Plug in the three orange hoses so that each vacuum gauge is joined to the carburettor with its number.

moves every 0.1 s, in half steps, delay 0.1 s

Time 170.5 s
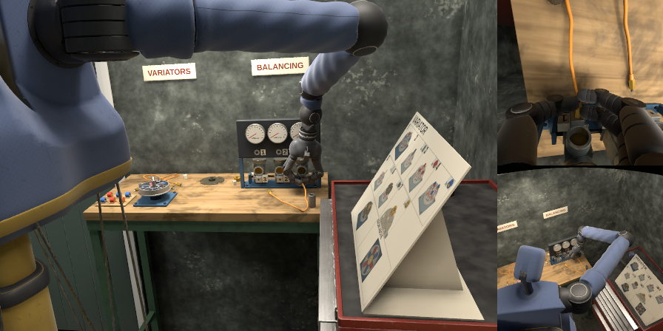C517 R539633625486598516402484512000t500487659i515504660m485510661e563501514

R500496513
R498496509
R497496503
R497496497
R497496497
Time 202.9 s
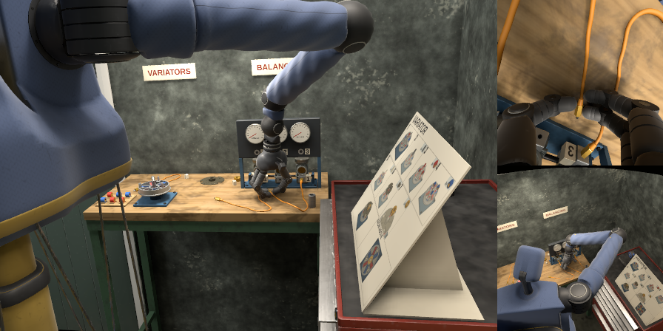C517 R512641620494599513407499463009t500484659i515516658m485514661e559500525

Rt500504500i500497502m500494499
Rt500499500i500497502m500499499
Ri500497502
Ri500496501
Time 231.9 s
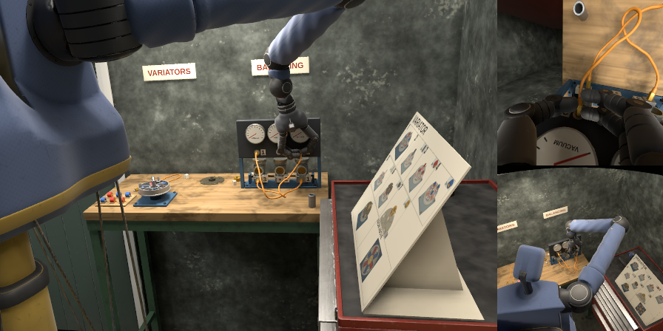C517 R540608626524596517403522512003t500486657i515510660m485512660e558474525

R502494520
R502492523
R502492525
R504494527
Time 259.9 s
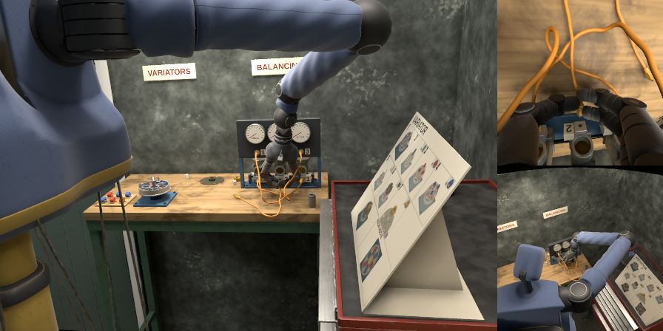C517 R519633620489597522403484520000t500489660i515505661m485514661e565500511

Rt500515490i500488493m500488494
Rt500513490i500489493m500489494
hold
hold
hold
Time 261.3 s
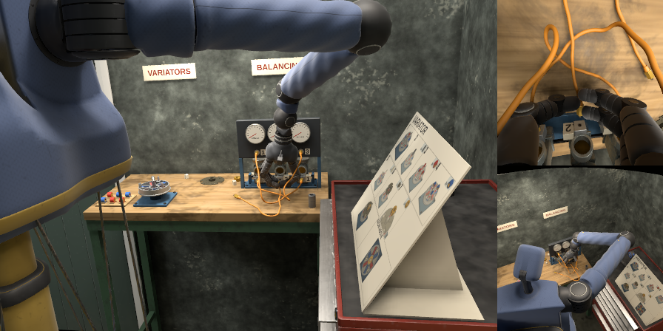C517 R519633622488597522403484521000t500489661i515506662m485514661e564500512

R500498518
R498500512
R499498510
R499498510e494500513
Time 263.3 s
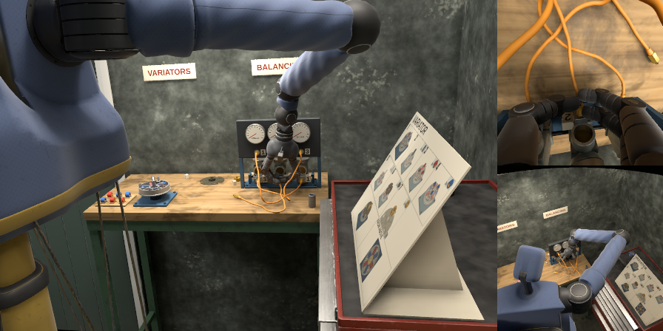C517 R520633628488597519404484522000t500489661i515505661m485514660e561500520

R501496517
R501496511
R499496504
R497496497
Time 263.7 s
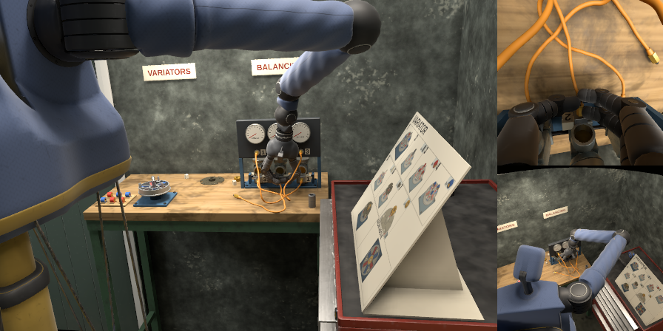C517 R520633628488597520404484522000t500489661i515505661m485513660e561500520

R497496497
hold
hold
hold
R497496500t500524481i500481486m500481489
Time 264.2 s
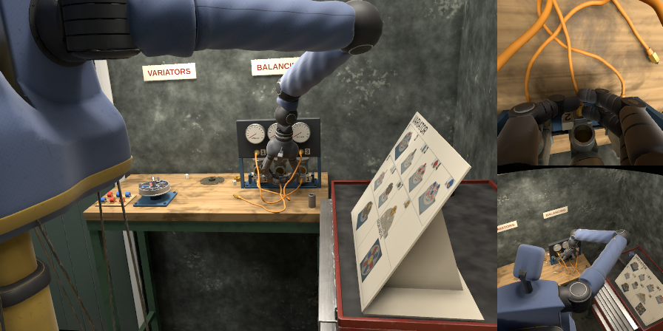C517 R520632628488597520404484522000t500489661i515505661m485513660e562500518

Rt500516486i500489490m500487492
Rt500501495i500504496m500499497
Rt500490498i500515499m500507500
Rt500488499i500516500m500509501
Rt500488501i500514501
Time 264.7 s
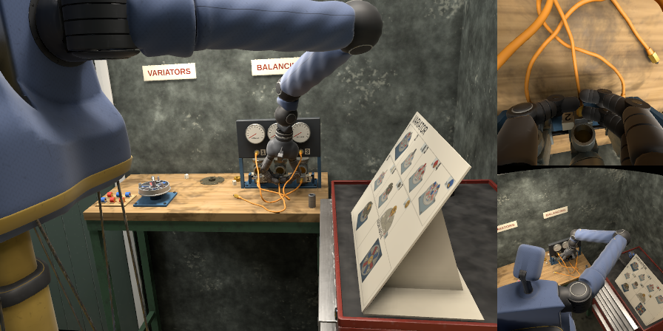C517 R520633628488597520404484523003t500487658i515510659m485514659e562500518

Rt500495500i500506500
R497498500t500499500i500501500m500501500
R497494497
R499474492
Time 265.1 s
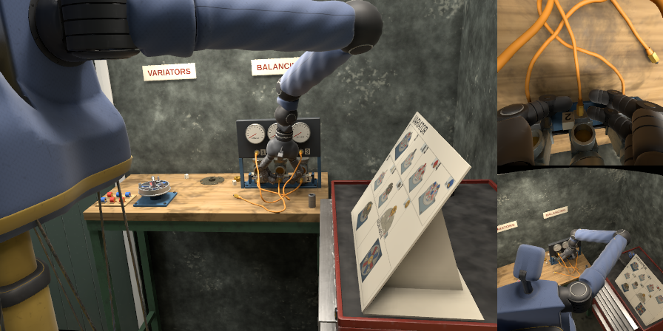C517 R520632628488597520404484523024t500476658i515523660m485522660e562500518

R502452486
R503446484
R503454487
R499474492
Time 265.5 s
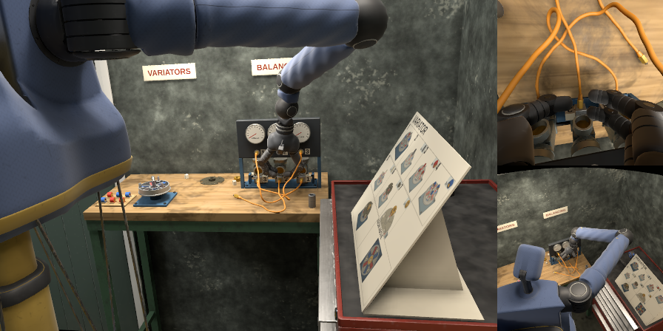C517 R521624626488597521404484523023t500476659i515522660m485522660e564496514

hold
hold
R491484479499500492500e502486494
R482472459499500486500
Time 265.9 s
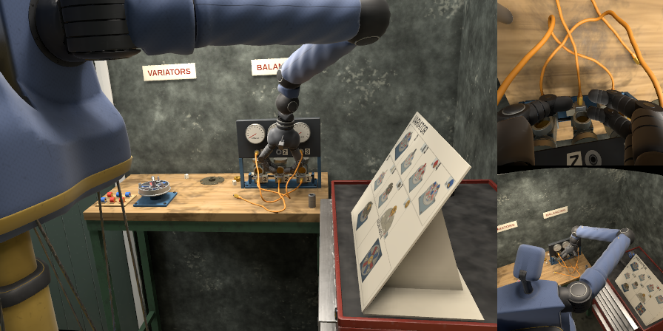C517 R521622625488597520404484523023t500477659i515522660m485522660e564495513

R481454458499502483500
R483440465498502480500t500499500
R485424477500502479500e494448513
R483420486498500480500e490446521
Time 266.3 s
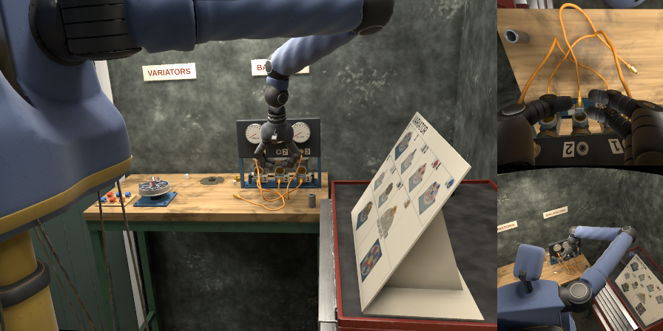C517 R519613617500598520403495523023t500477659i515522660m485522660e565488511

R474426491496490486500e491454516
R461440491495480493500e493466512
R448460490495472496500e490476518
R439476495497466495500e487484528
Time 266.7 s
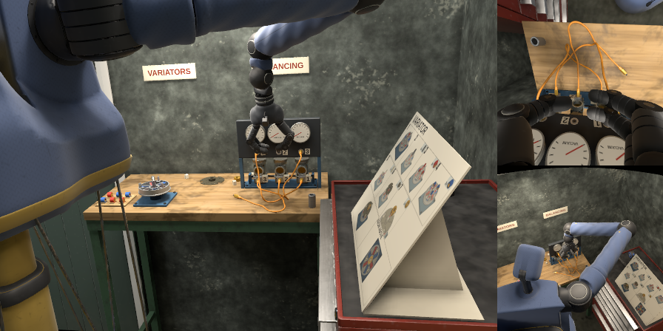C517 R514597614509598520401506516023t500476659i515522660m485522660e563477513

R434492497497466495500e484492534
R432504497495466496500
R433510499495466496500
R435516500498466496500
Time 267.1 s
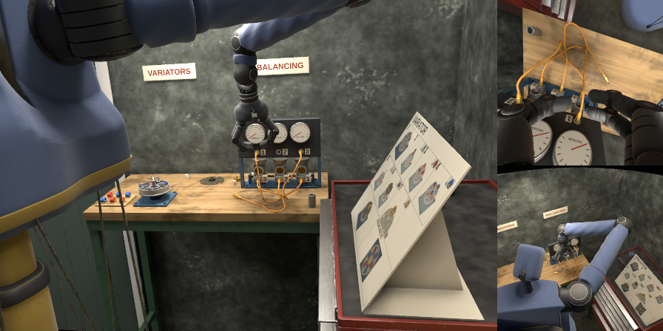C517 R500595613508598519401510490023t500476659i515522660m485522660e560474521

R439524501498466499500
R445530501497466503500
R451536503498466506500e492526519
R458542504498466506500e495528512
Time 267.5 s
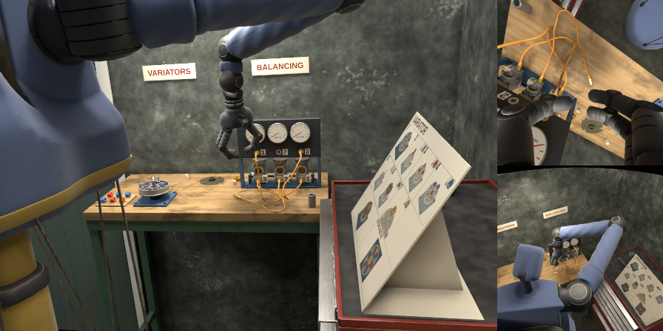C517 R487601614504598519407510464023t500476659i515522660m485522660e556478529

R469550506498466506500e499536507
R482558506498466506500e503544500
R498560509499474507500e505542494
R508566506499482507500e509548489
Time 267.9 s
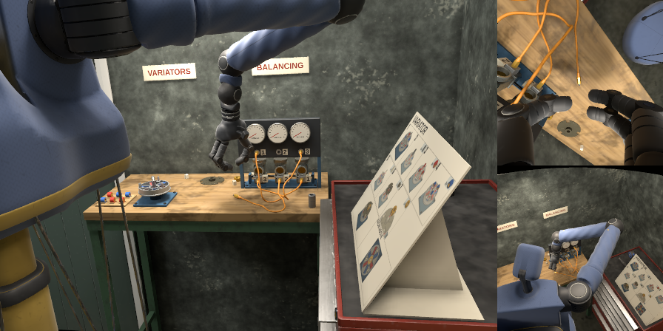C517 R480612615495599516420506441023t500476659i515522660m485522660e555484532

R511550509499490507500
R507540504499496507500
R503518503
hold
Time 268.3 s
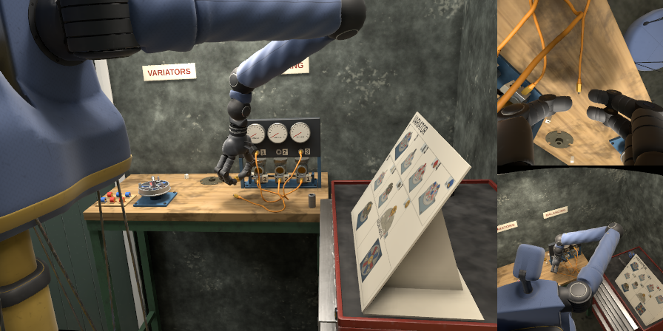C517 R482625617488598514425500433023t500476659i515522660m485522660e556492531

R497498497500500500500
hold
hold
hold
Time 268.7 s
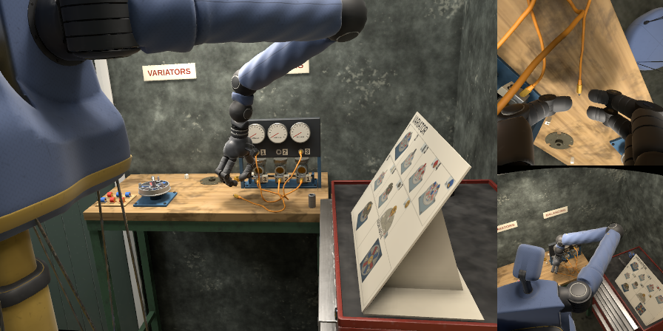C517 R482626617487598514425500433023t500476659i515522660m485522660e556493531

R503516497497498497500
R505536494495498496500t500501500
R504546493494498495500e486518522
R502542494495498493500
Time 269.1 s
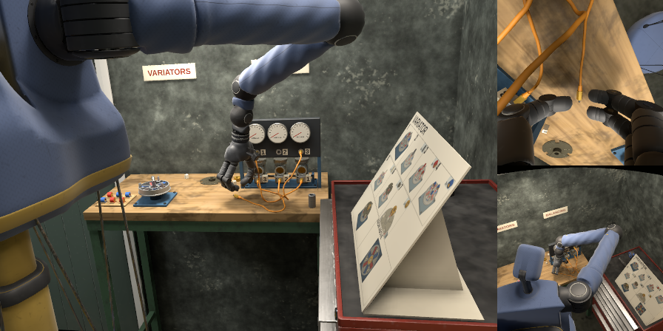C517 R484632616489599512426499433023t500476659i515522660m485522660e555495532

R503532497
R500526497
R498522496500500500500
R498518499
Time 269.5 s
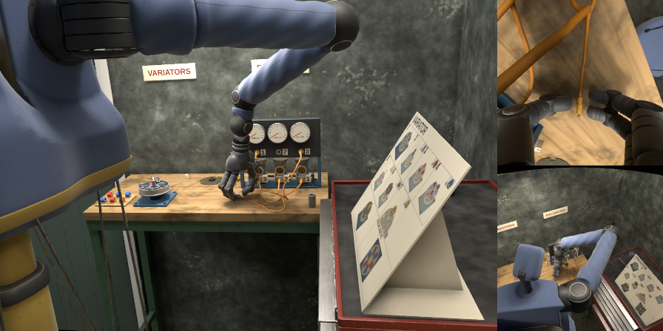C517 R484640615491599510427500432022t500477659i515522660m485522660e553499535

R497508500
hold
Rt500504500i500498502m500496500
Rt500505500i500497502m500495500
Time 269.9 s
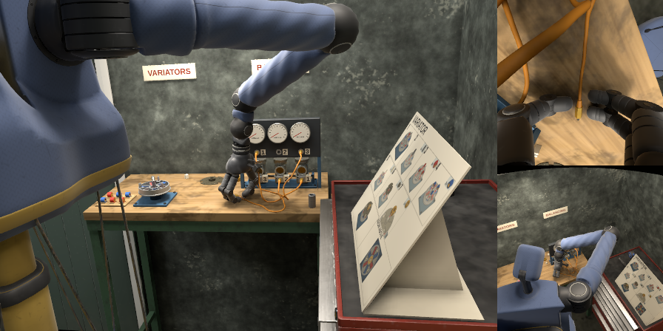C517 R484641615491599509427500432022t500477659i515521658m485522660e552500536

Rm500495500
R499502502t500503500i500497502m500495500
Rt500503500i500497502m500495500
Rt500503500i500497502m500495500
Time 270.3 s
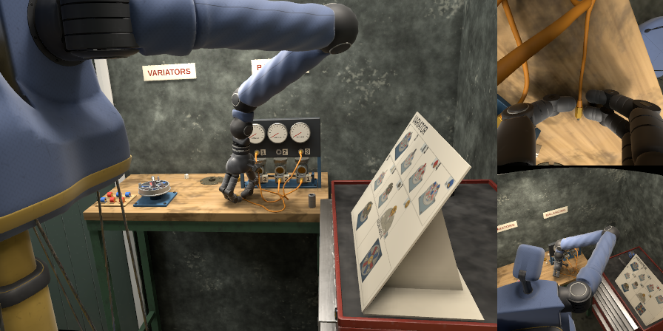C517 R484641615491599509427500432012t500482658i515517658m485516660e552500536

Rt500503500i500497502m500495500
Rt500504500i500497502m500495500
Rt500501500i500497502m500499500
Rt500498500i500497501
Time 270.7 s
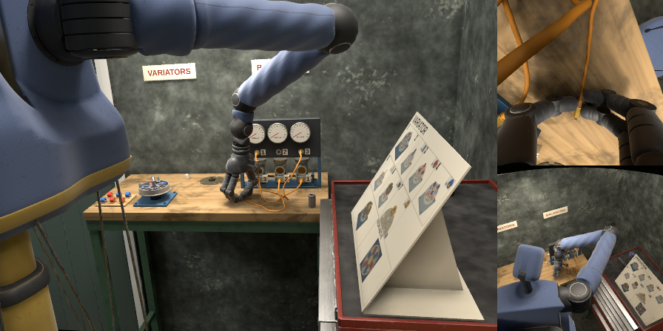C517 R484641615491599509427500432004t500486659i515513659m485511661e552500536

Ri500496501m500501499
hold
Ri500497502
Ri500497501
